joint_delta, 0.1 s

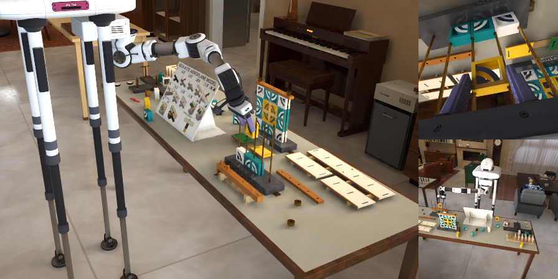R joints 42 103 105 66 98 90 72, 514 -614 214, 45 1 -90, -1 100 0, 53. Torso joints 683. Base. Camera -380 -1891 883, 45 79 -43, 87 -49 2

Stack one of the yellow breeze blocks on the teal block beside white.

R503467521501521471482490 B500500500
